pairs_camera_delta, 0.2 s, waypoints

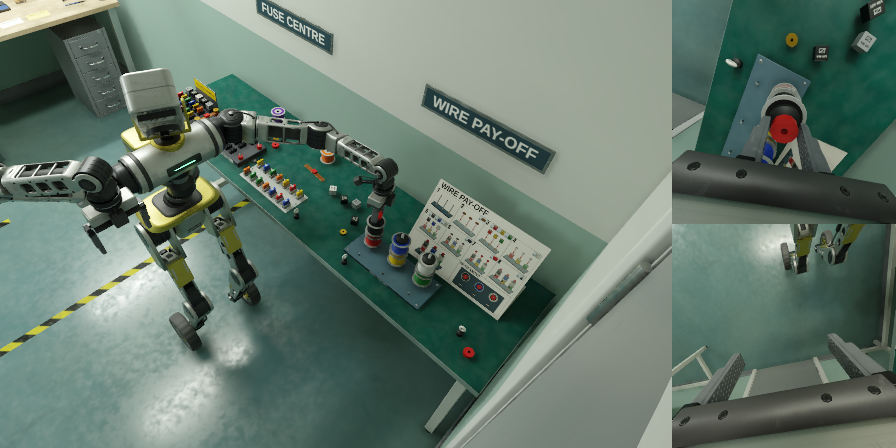R -526 29 1093, -4 64 76, 71 -52 48, 110. L 145 -33 1515, -4 64 77, 53 -63 56, 36. Base. Camera 1315, 4 -64 -77

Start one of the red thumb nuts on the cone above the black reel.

R: position x=-1 y=+0 z=+0 | L: rotation rx=-0.1 ry=+0.3 rz=+1.0 grip=+9 | base forward=+0 left=+0 turn_left=+0.0
